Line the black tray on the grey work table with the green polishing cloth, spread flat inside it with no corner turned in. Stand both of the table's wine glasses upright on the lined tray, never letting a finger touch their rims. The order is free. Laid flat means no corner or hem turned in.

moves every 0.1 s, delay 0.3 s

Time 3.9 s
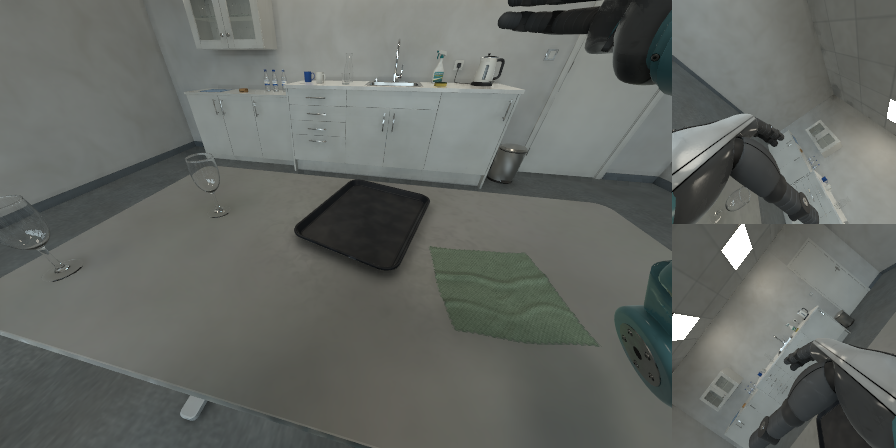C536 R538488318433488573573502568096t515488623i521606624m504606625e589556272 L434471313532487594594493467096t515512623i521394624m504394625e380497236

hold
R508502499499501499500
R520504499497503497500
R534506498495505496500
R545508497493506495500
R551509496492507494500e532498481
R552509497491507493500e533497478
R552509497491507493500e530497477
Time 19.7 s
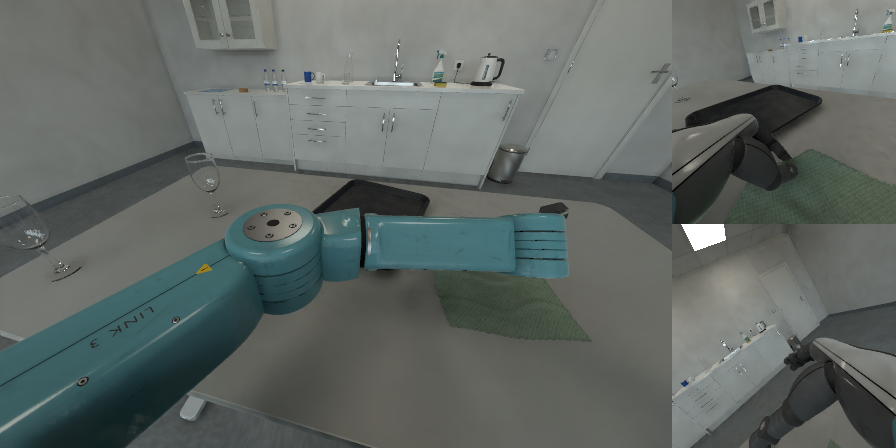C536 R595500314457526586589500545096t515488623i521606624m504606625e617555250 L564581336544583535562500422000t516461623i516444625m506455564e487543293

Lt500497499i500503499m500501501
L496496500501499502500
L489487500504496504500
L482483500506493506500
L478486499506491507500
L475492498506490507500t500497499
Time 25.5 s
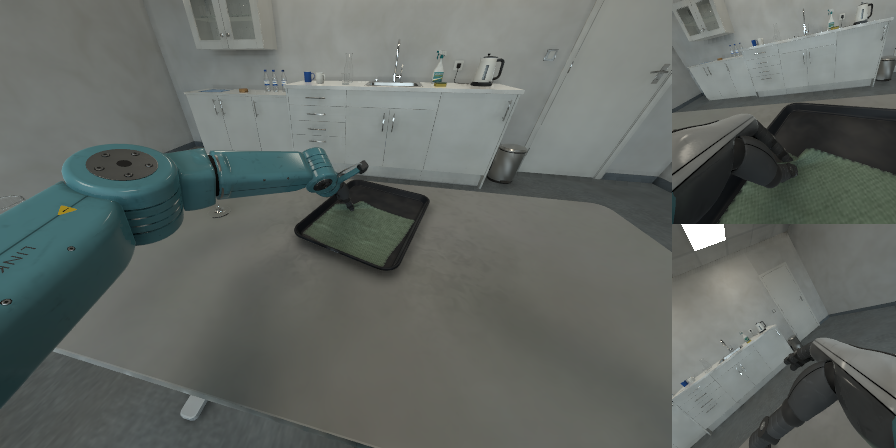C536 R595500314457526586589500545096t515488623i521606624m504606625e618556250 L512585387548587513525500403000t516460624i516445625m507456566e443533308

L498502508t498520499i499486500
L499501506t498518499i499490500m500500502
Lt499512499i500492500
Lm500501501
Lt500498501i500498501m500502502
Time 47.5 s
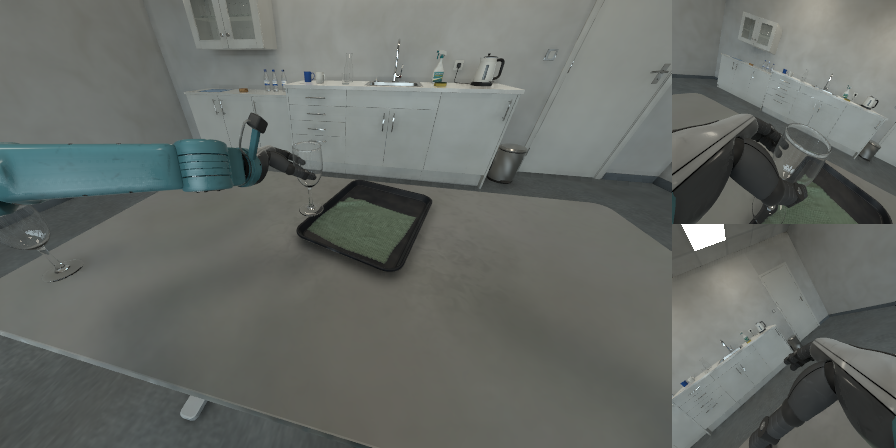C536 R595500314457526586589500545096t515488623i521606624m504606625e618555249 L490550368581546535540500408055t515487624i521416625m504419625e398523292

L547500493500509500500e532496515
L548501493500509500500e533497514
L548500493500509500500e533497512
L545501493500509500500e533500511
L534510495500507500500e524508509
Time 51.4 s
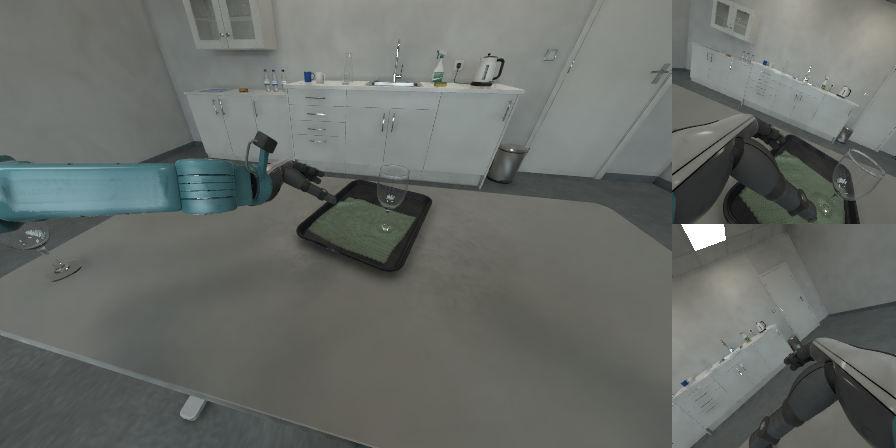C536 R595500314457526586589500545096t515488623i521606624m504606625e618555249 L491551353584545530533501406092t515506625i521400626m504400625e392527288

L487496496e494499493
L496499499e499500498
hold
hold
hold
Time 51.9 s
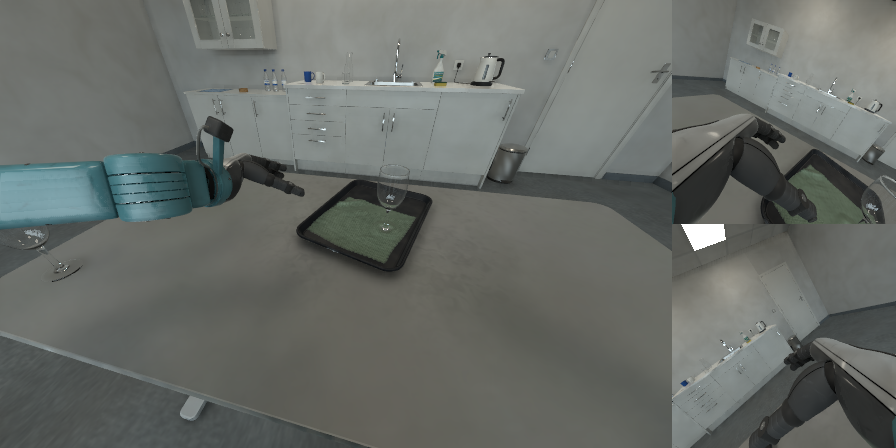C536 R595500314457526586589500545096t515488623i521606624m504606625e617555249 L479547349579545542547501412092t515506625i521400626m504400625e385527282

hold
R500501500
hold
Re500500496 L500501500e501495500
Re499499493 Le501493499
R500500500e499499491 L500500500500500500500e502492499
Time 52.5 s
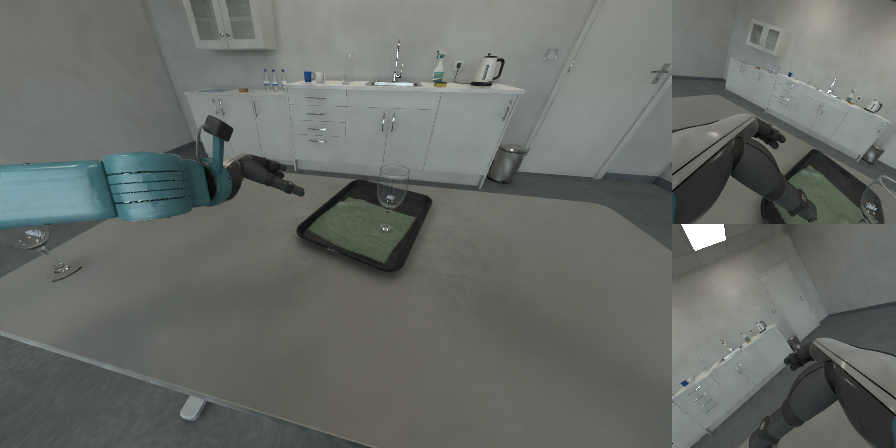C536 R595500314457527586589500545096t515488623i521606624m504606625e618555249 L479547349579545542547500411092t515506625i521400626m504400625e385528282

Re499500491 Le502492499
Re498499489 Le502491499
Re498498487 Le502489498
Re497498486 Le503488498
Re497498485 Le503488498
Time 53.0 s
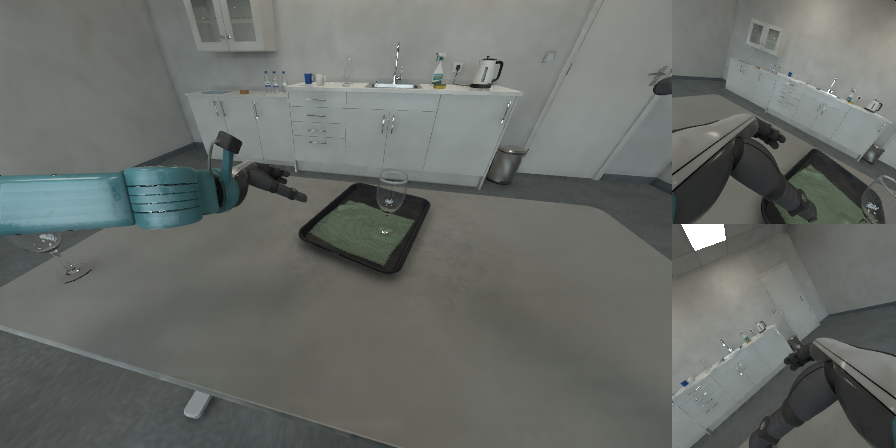C536 R595506318457527586589500545096t515488623i521606624m504606625e618561248 L480553353579545542547500412092t515506625i521400626m504400625e387529284

R500502501e497497483 Le503487498
Re496496482 L500501500e504486498
Re495495482 Le504486498
Re495494482 Le504486498
R500501500e495494482 Le504487498
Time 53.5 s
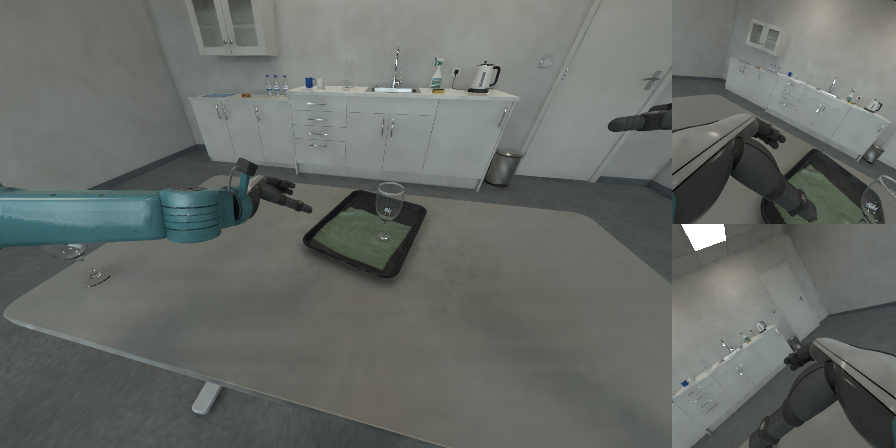C536 R597517324457526586589500545096t515488623i521606624m504606625e617570246 L481563359579545542546500411092t515506625i521400626m504400625e389533289

Re495493483 Le505487498
Re494493483 Le505487498
R500500500e494492483 Le505487498
Re494491483 L499500500e505488498
Re494491483 Le505488498
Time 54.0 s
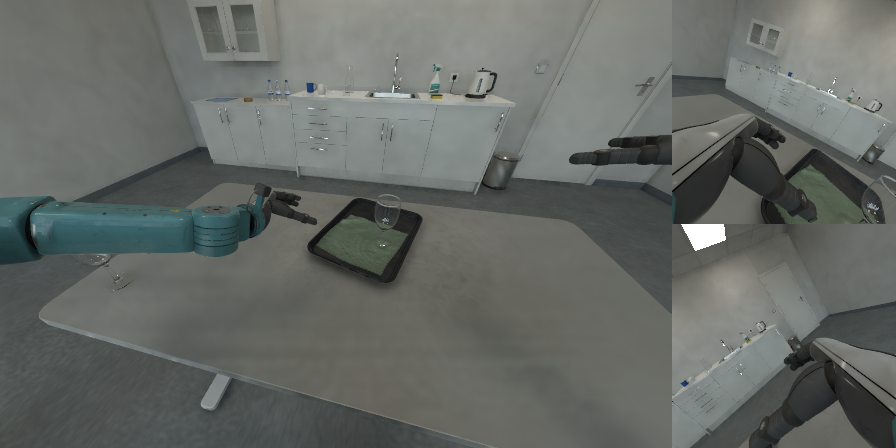C536 R598528329457526586589500545096t515488623i521606624m504606625e617578244 L482574365579545542546500411092t515506625i521400626m504400625e393538294

Re493491484 Le506488498
R500500500e493490484 L500499499e506489498
Re494489484 Le505491497
Re495490486 Le504495497
R500500500e495492490 Le503498497
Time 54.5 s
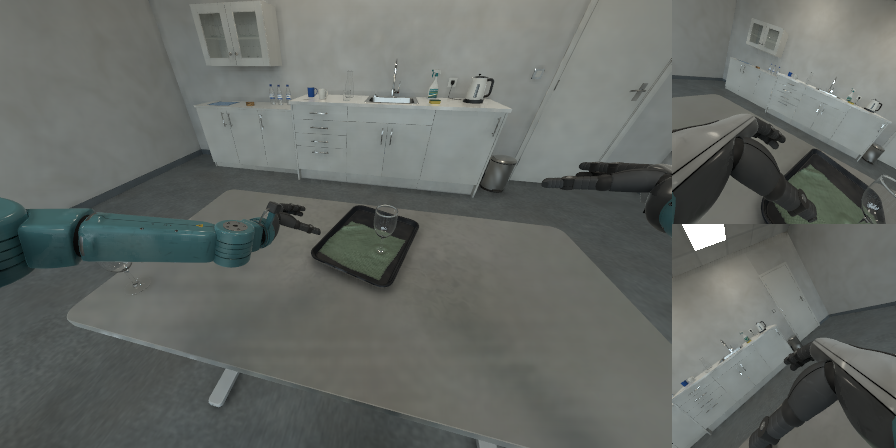C536 R600541336457526586589500545096t515488623i521606624m504606625e614586240 L484587371579545542546500411092t515506625i521400626m504400625e397543299

R500500500e496494492 Le502499497
Re497494494 Le502499497
R500499499 L500498500
Re498497497 Le501499499
R500499500
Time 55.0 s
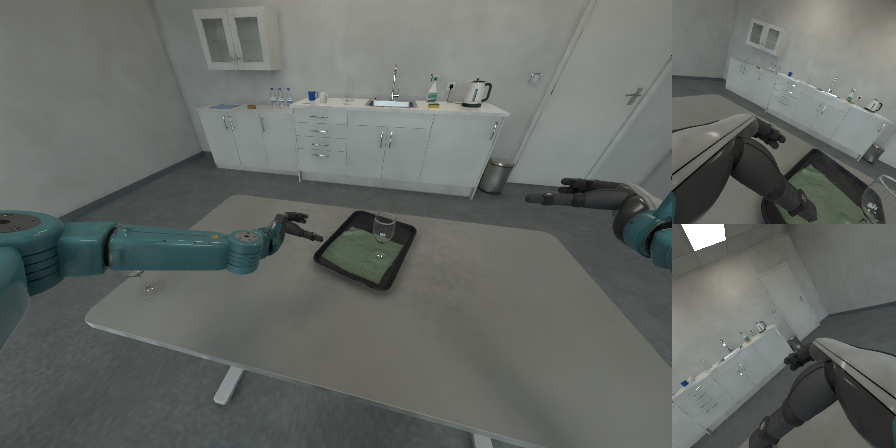C536 R601549339457527586589500545096t515488623i521606624m504606625e613589238 L485595374579545542546500411092t515506625i521400626m504400625e400550301

hold
hold
hold
hold
hold
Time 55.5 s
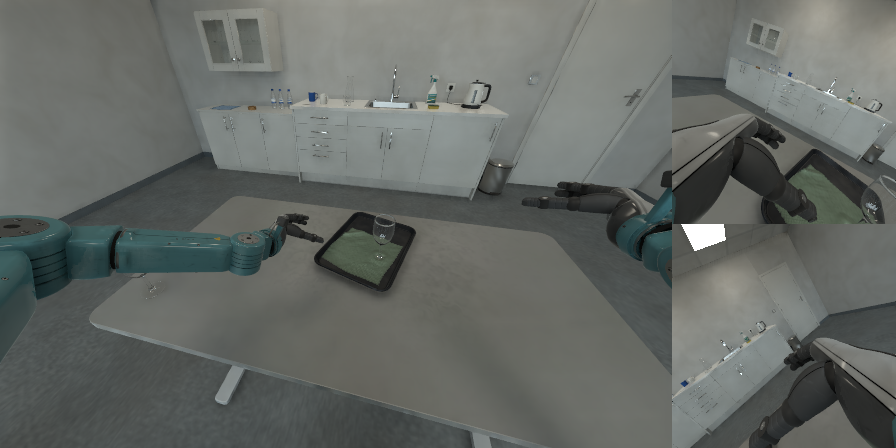C536 R601550340457527586589500545096t515488623i521606624m504606625e612590237 L485597375579545542547500411092t515506625i521400626m504400625e400551301

L492501488500495500500e492507493
L483502476500490500500e484515485
L474504465500486500500e479521479
L469504461500483500500e479523476
L465505460500481500500e481523475
L462504462500481500500e483522474
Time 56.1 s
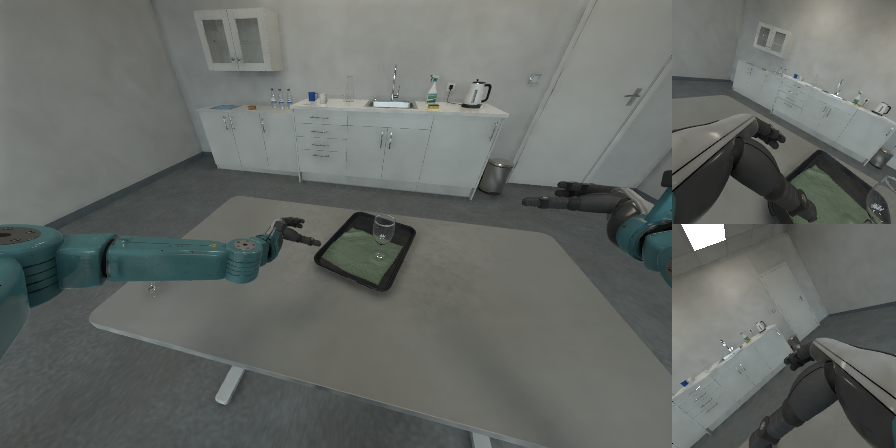C536 R601550340457527586589500545096t515488623i521606624m504606625e612590237 L481597370576545547553500415092t515506625i521400626m504400625e397554298

L460505466500481500500e485520475
L459505470500481500500e488518475
L459505473501480500500e488516476
L457505475501480500500e490512478
L456506478500480500500e490511476
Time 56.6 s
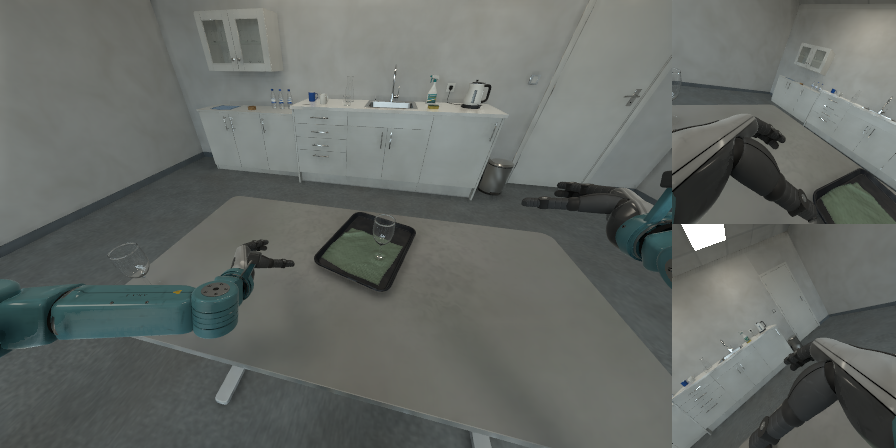C536 R601550340457527586589500545096t515488623i521606624m504606625e612590237 L459600350554546571580500439092t515506625i521400626m504400625e385567282

L456506480500480500500e491514473
L456505480500480500500e492515470
L456505480500480500500e493515469
L455505482500480501500e494514468
L454506483500480501500e495513468
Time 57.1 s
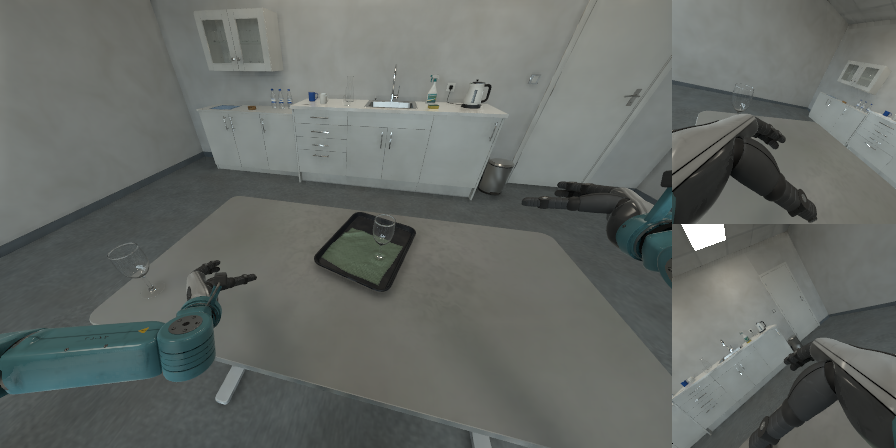C536 R601550340457526586589500545096t515488623i521606624m504606625e612590237 L435602338526545585596500471092t515506625i521400626m504400625e380573268

L453506487501480500500e497511470
L452506490501480500500e498510472
L450505494500480500500e501511474
L449505497500480500500e505517475
L448505500500480500500e511523477
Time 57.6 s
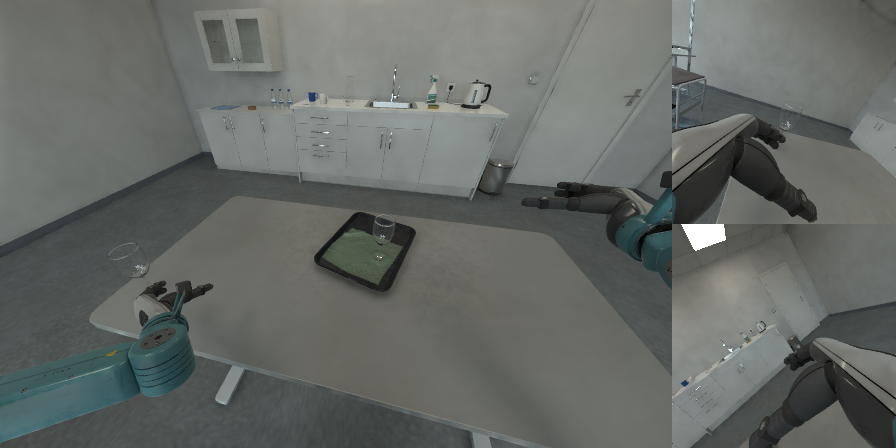C536 R601550340457526586589500545096t515488623i521606624m504606625e612590237 L410605330495545589600500506092t515507625i521400626m504400625e377579252

L449505503500481501500e517528481
L458505504500485501500e518525489
L471504504500489500500e514519496
L485502503e508510499
L495501501500498500500
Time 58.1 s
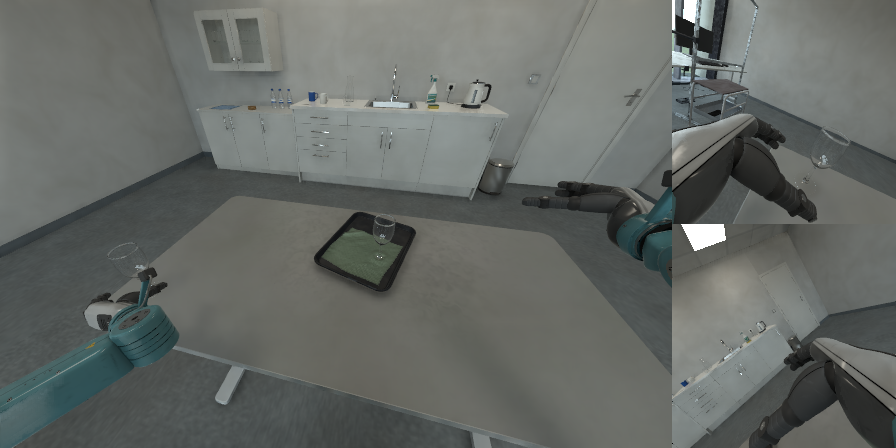C536 R601550340457526586589500545096t515488623i521606624m504606625e612590237 L385607329468545583593500536092t515507625i521400626m504400625e381587243

hold
hold
L495501512e508509505
L490502525e517518512
L486504534e522520519
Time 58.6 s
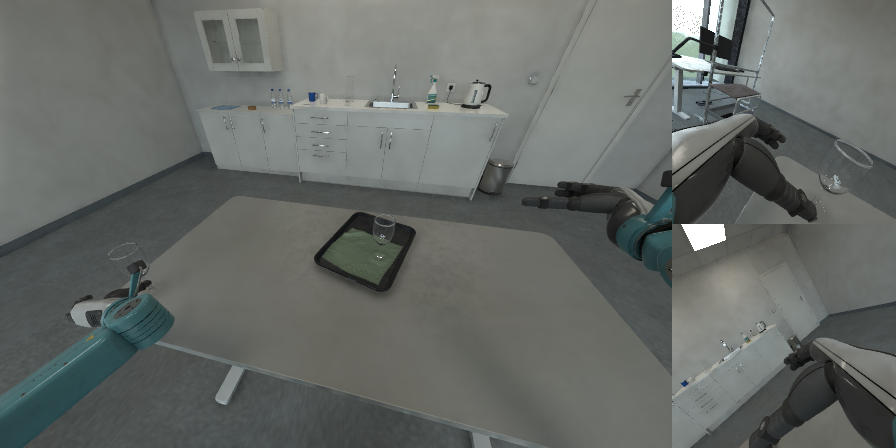C536 R601550340457526586589500545096t515488623i521606624m504606625e612590237 L377608330460545579589500545092t515506625i521400626m504400625e385592242

L485504536e522517523
L486503534e515509524
L488503529
L490502522
L493501515
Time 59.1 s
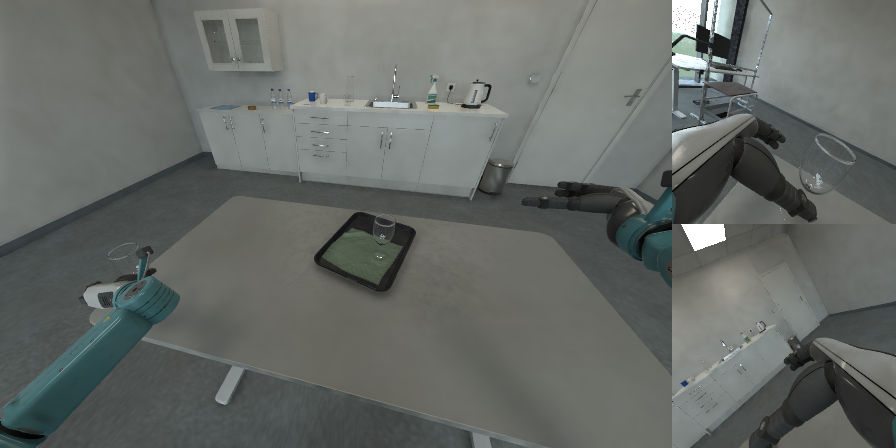C536 R601550340457527586589500545096t515488623i521606624m504606625e612590238 L371609345459546579589500545092t515506625i521400626m504400625e394600252

L496500507
hold
L500500500
Lt500499500i500502500m500502500
Lt500497500i500504500m500505500
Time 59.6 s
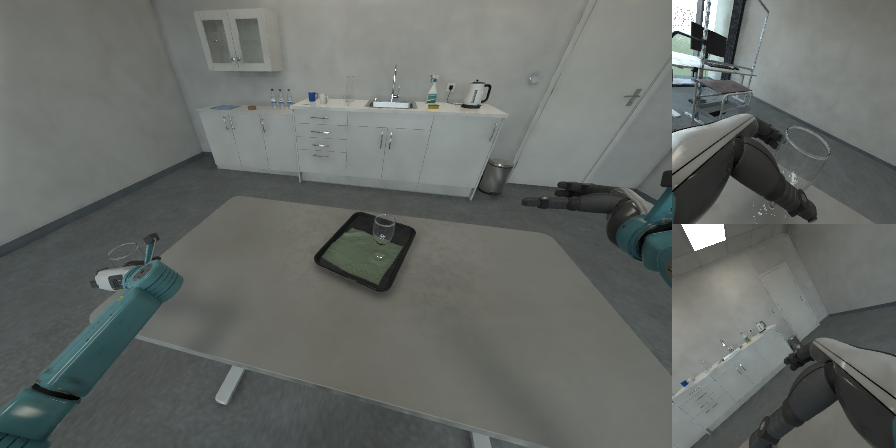C536 R601550340457527586589500545096t515488623i521606624m504606625e612590237 L367610353460545579589500545092t515506625i521400626m504400625e395599257

Lt500497500i500504500
Lt500497500i500504500m500505500
Lt500497500i500504500m500505500
Lt500497500m500505500
Lt500497500i500503500m500505500
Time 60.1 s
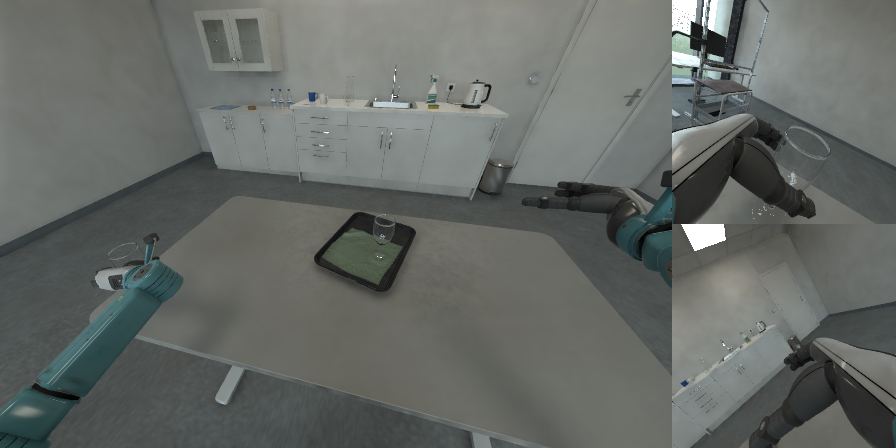C536 R601550340457527586589500545096t515488623i521606624m504606625e612590237 L367610353460545579589500545083t515503625i521405626m504405625e395599257

Lt500497500i500503500m500505500
Li500503500m500505500
Lt500498500i500503500m500505500
Lt500498500i500504500m500505500
Lm500505500
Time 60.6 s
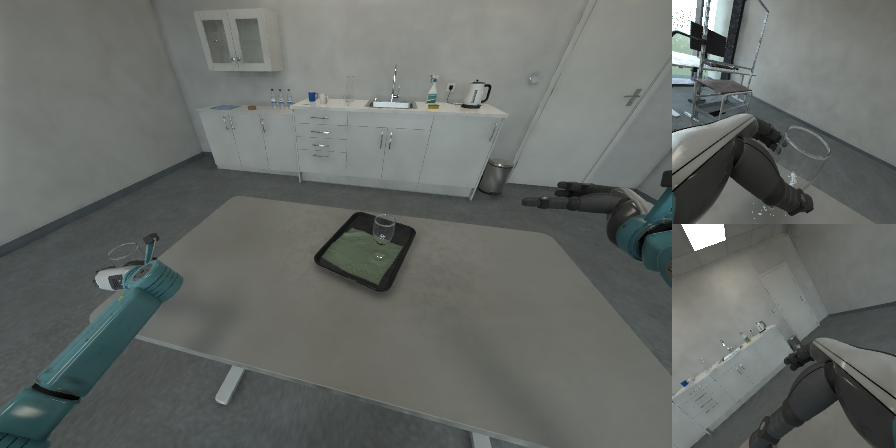C536 R601550340457527586589500545096t515488623i521606624m504606625e612590237 L367610353460545579589500545073t515499625i521409626m504412625e395599257

Lt500498500i500504500m500505500
Li500504500m500505500
Lt500498500i500504500m500505500
Lt500498500i500504500m500499500
Li500504500m500498500
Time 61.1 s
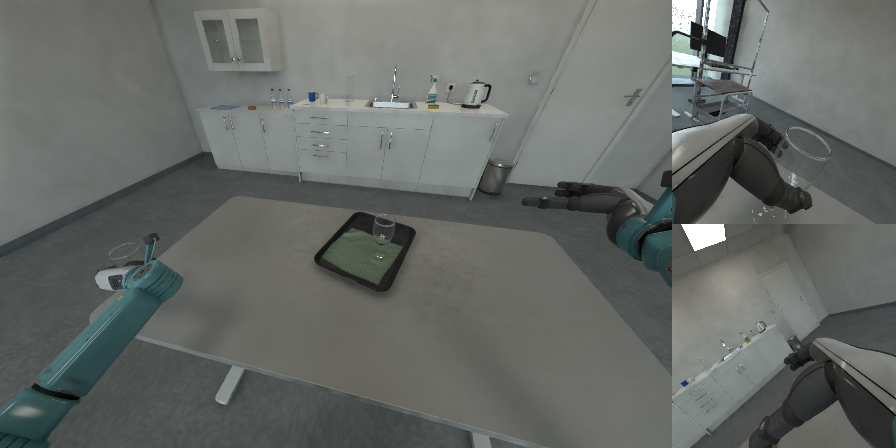C536 R601550340457527586589500545096t515488623i521606624m504606625e612590237 L367610353460545579589500545063t515496625i521415626m504420626e395599257

Lt500503500i500504500
Li500501500
Lt500496500i500503500m500503500
Lt500488500i500506499m500505499
Lt500483499i500510498m500506498
hold
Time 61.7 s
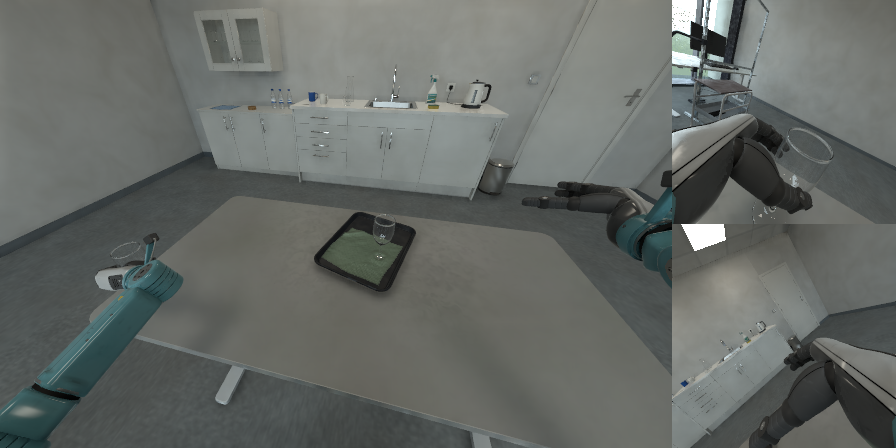C536 R601550340457527586589500545096t515488623i521606624m504606625e612590237 L367610353460545579589500545062t515497625i521420626m504420626e395599257

Lt501485499i500511499m500506499
Lt501485499
hold
Lm500505499
L500499500
L500492500
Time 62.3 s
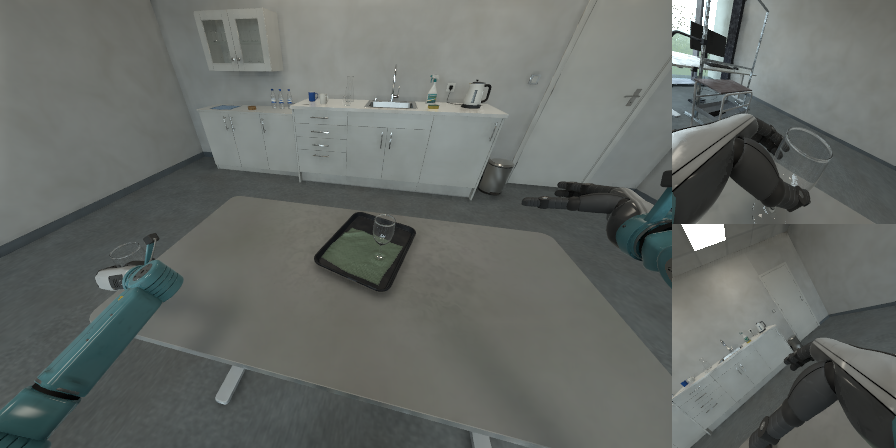C536 R601550340457527586589500545096t515488623i521606624m504606625e612590237 L367610353460545579589500545056t515493625i521421625m504423625e395599257

L501484499
R500500500 L501480498
L501479497e494494502
L501480498e493493502
L501483498
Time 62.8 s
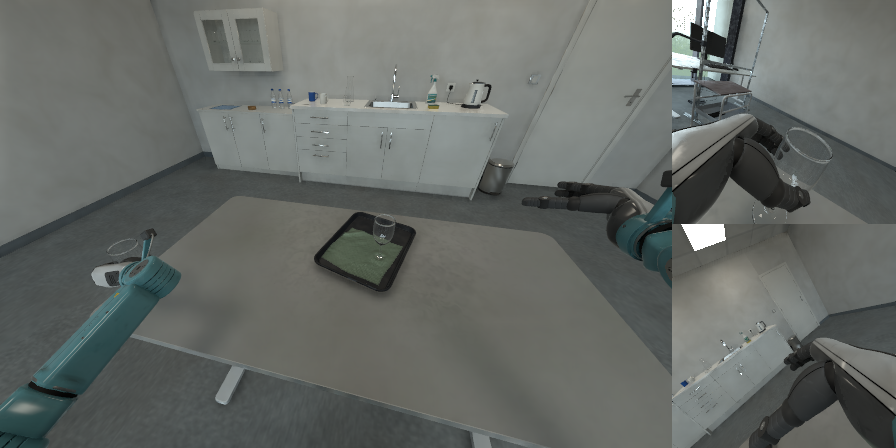C536 R601550340457527586589500545096t515488623i521606624m504606625e612590237 L367605353460545579589500545056t515493625i521421626m504423625e394598257

L501491499
hold
L500499500
hold
hold
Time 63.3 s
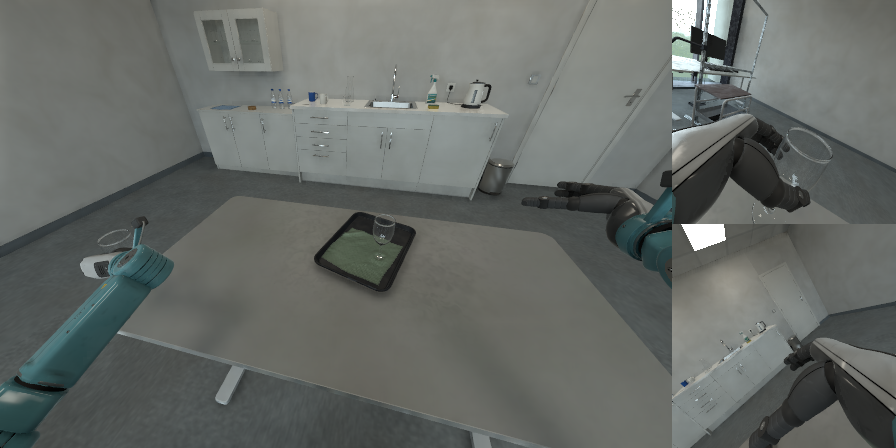C536 R601550340457526586589500545096t515488623i521606624m504606625e612590237 L368598352460546579589500545056t515493625i521421626m504423625e393596258

hold
L513500504500504500500
L526500509500509500500
L537500513500513500500
L543500515500515500500t503484499i499511498e504502503
L546500516500516500500e504501505
L546500516500517500500e505502506
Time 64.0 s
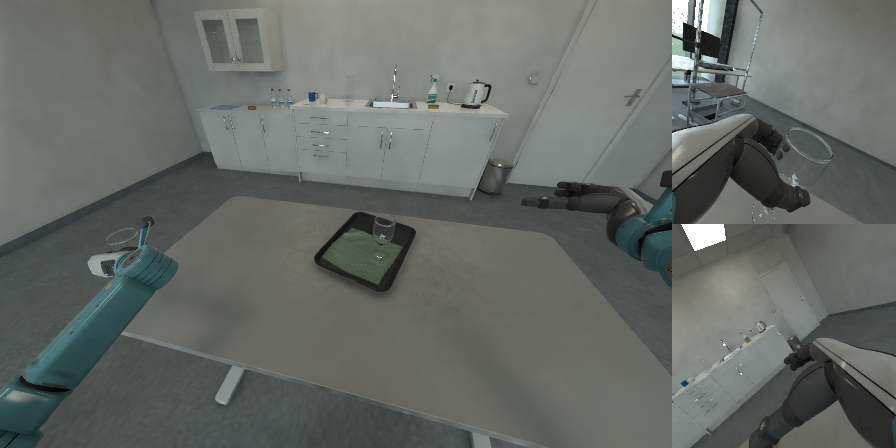C536 R601550340457527586589500545096t515488623i521606624m504606625e612590237 L375598355467545583593500537056t515493625i521421626m504423625e394598259

L547500516500517500500e506503507
L546500517500517500500e507503508
L546500517500517499500e508503509
L546501516500516499500e509502510
L546500516501516500500t500484499e509502511
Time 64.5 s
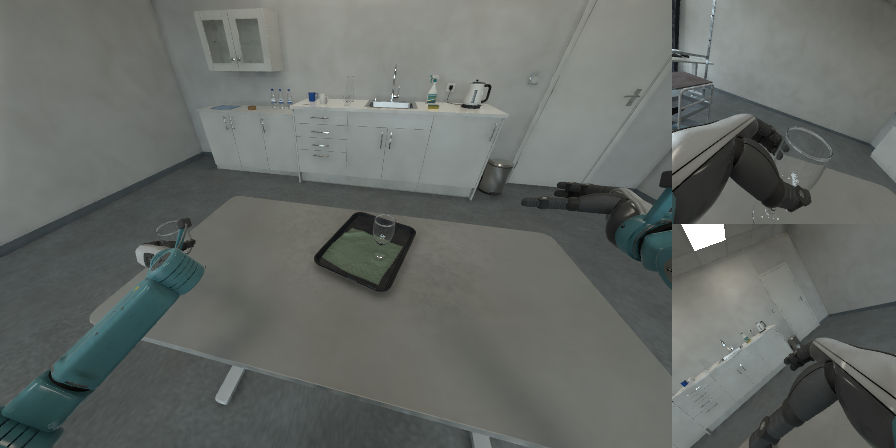C536 R601550340457527586589500545096t515488623i521606624m504606625e612590237 L400598363492546589600501509056t516493625i521421625m504423625e398599263

L546500517501517500500e509501512
L546500517500517500500e510501513
L546500517500517500500e511500514
L546500517500517500500e512500515
L546500517500516499500e513499516
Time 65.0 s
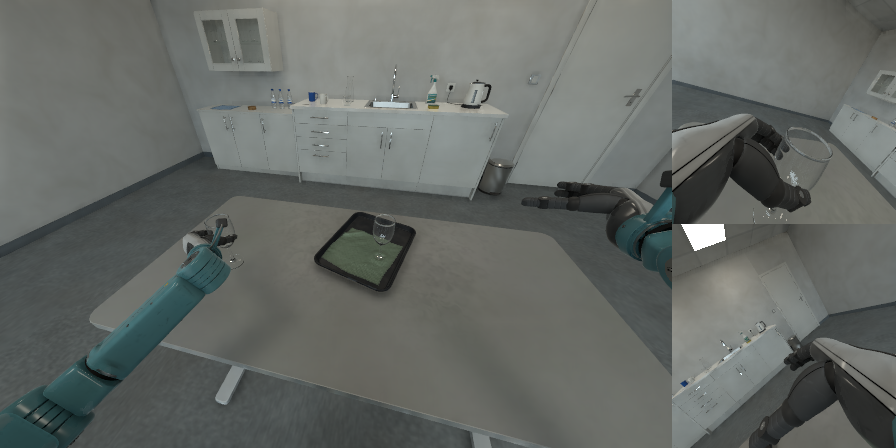C536 R601550340457527586589500545096t515488623i521606624m504606625e612590237 L426599372519545587598501479056t515493624i521421625m504423625e403600269

L545500517500516499500
L545500517500517500500
L546500518500517500500
L546500518500516500500e516493520
L546500518500516500500
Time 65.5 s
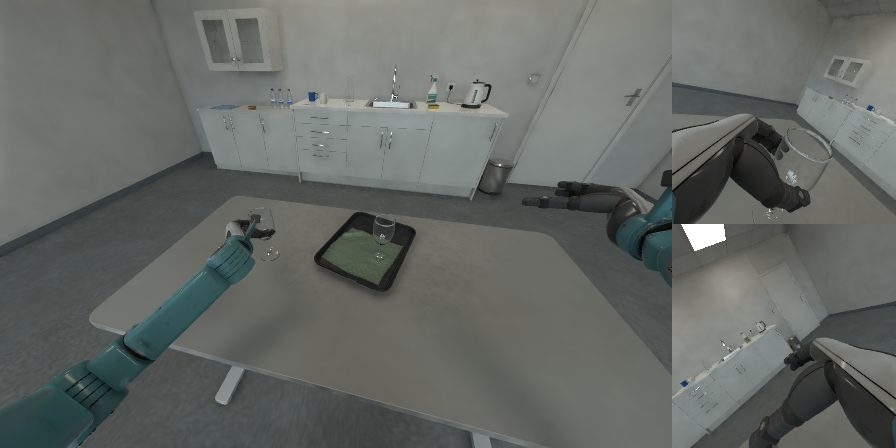C536 R601550340457527586589500545096t515488623i521606624m504606625e612590238 L452599381544545578587500451056t515493624i521422625m504423625e411599278

L546500518500517499500
L546500518499517499500
L546500518499516500500
L546500519500516500500e521484524
L546500519500516500500e522480525
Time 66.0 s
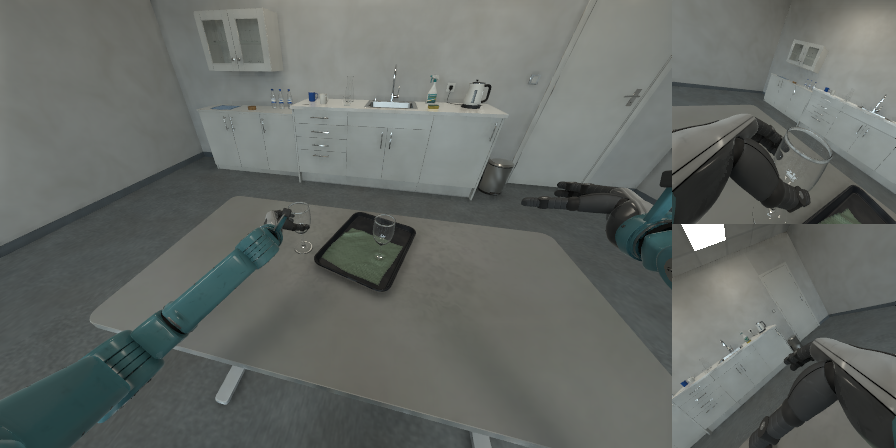C536 R601550340457527586589500545096t515488623i521606624m504606625e612590238 L475599389563545563570501429056t515493624i521422625m504423625e418597286

L546500519500516500500e525477525
L545501518500516500500
L536509515500513500500
L524517511500509499500
L511521505
